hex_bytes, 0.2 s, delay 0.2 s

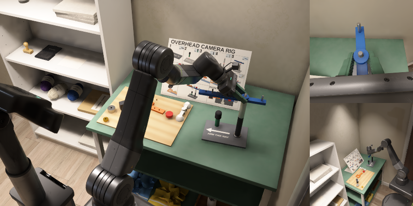R 343 898 1015, 73 65 -21, -28 1 -96, 31. Camera 1143, -2 67 74, 100 3 0

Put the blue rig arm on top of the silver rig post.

80B7FD7F38008008008D7
